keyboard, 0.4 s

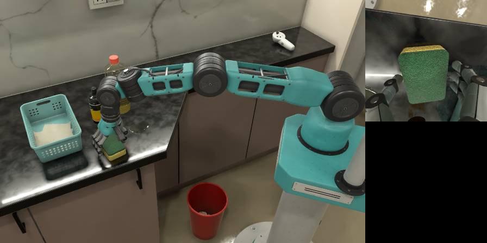R -243 805 816, -12 99 0, -80 -10 -59, 79, tips 0 -47 122, 19 48 123, 0 47 123, -19 47 123. Camera 1652, 0 65 76, 100 -1 0

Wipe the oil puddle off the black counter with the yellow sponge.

> f2 x27 thumb 0 6 0 index 0 -14 0 middle 0 -13 0 ring 0 -13 0
